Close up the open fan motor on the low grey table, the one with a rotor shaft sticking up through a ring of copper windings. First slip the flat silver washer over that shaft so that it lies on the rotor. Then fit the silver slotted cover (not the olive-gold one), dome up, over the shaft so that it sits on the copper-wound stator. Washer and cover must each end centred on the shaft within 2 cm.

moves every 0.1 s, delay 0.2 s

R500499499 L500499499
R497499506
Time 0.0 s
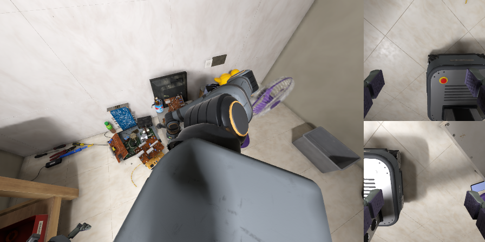C555 R485672332500600500538500592106e553571342 L390672216500600500538500592106e465623185

R493499517
R485500534
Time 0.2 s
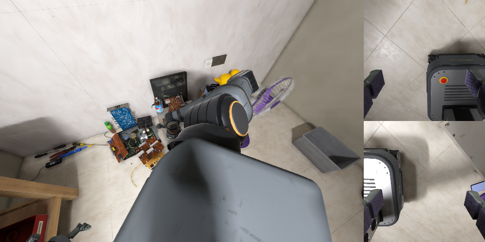C555 R485672332500600500538500592106e553572341 L390672216500600500538500592106e465623185

R478501550
R473501561
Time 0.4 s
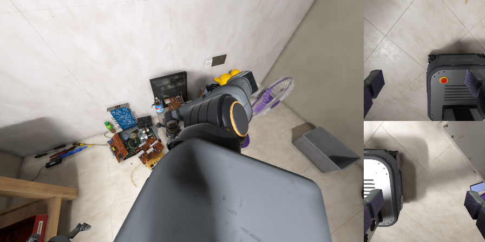C555 R484672335500600500538500592106e553572341 L390672216500600500538500592106e465623185

R470501566
R469501567
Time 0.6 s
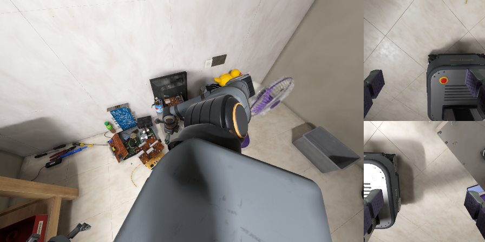C555 R480672343500600500538500592106e552575341 L390672216500600500538500592106e465623185

R469502566
R473501559
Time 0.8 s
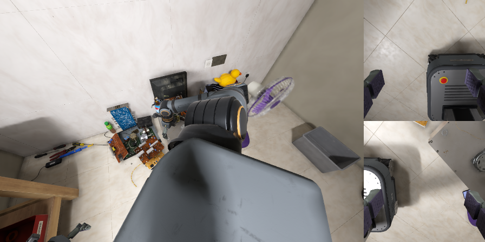C555 R475673354500600499538501592106e549582338 L390672216500600500538500592106e465623185

R478501547
R485500532
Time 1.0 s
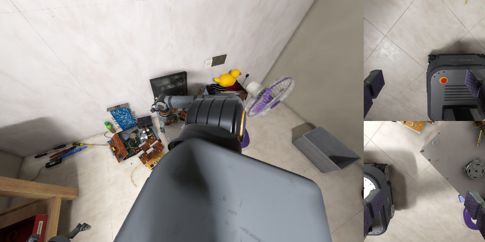C555 R471673364500600499538501592106e544590336 L390672216500600500538500592106e465623185

hold
hold
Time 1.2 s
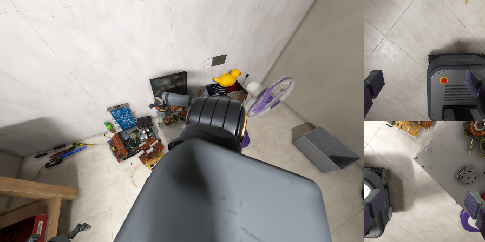C555 R472674373500600498539501592106e542596336 L394672218500600500539500592106e469623186

hold
hold
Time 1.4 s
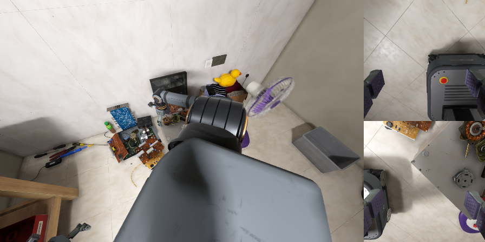C555 R470674376500600499539501592106e539598336 L395672218500600500539500592106e469623186

hold
hold
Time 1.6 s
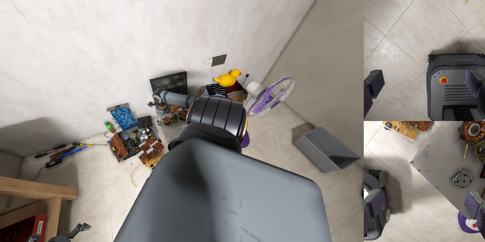C555 R470674376500600499539500592106e538598336 L395672218500600500539500592106e469623186

hold
R501498499
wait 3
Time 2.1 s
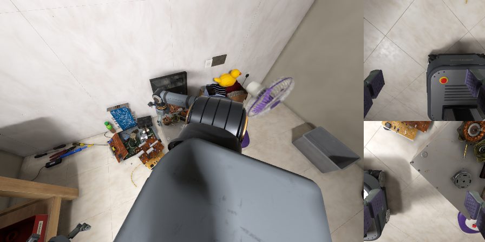C555 R470674376500600500539500592106e538598336 L394672218500600500539500592106e469623186

L501500499
R501501499e500503500 L501503499e500503500
R501506499e500508500 L501508499e500508500
R500513499e500515500 L500514500e499515501
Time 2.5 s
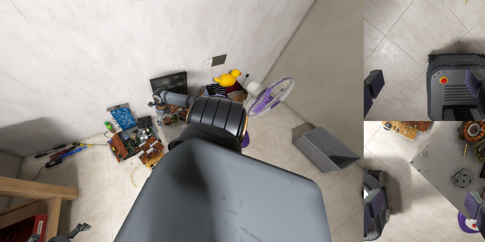C555 R470674376500600500539500592106e539598336 L394672218500600500539500592106e469623186

R500520499e500522500 L500521500e499522501
R500527499e499528499 L500527500e499527500
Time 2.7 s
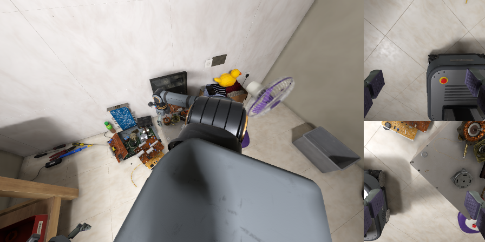C555 R470674376500600500539500592106e539598336 L395673218500600500539500592106e469623186

R500533499e498533497 L500533499e500529500
R500534499e498534497 L501534499e500530500
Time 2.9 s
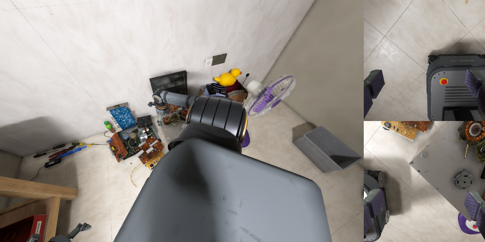C555 R472674378500600500539500592106e540598338 L396673220500600500539500592106e470623189

R500533499e498533497 L501534499e500530500
R500530499e499532498 L501532499e500530500
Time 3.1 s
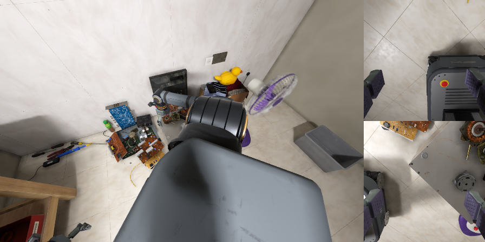C554 R471675377500600500538500592106e540598338 L396673219500600500538500592106e471623188

R500529499e499531499 L500530499e500530500
R501529499e500531499 L500529499e500530500
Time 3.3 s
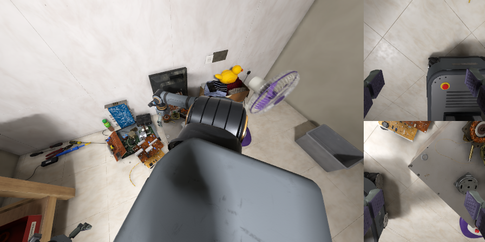C555 R470678376500600500539500592106e538601336 L394676218500600500539500592106e469625187

R501528499e500530500 L500528499e499530500
R501528499e500530500 L500528499e499530500
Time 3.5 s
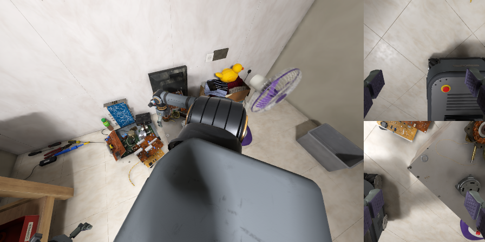C555 R469678378500600500539500592106e536602337 L392677220500600500539500592106e467626188

R500528500e500530500 L500529499e499530500
R500528500e500530500 L500529499e500530500
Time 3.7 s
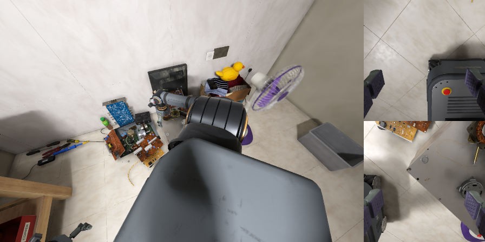C555 R466677377500600500539500592106e534600337 L391676219500600500539500592106e465625188

R500528500e500530500 L500529500e500530500
R500528499e500530500 L500529500e500530500
